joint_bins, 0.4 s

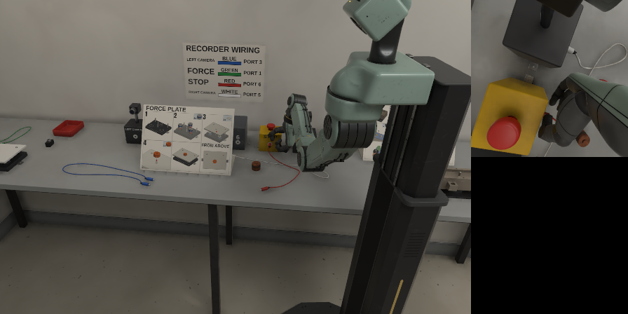R joints 88 42 72 15 -109 122, 189 -676 874, 72 -30 -63, -55 30 -78, 13, tips 23 32 129, 24 78 130, 8 52 89, -13 48 79. Torso joints 578. Base. Camera 414 885 1720, -2 -86 -51, -100 2 0

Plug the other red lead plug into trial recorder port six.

132 126 139 129 119 127 22 127 130 128 128 128 128 128 128 128 128 128 128 128 128 128 128
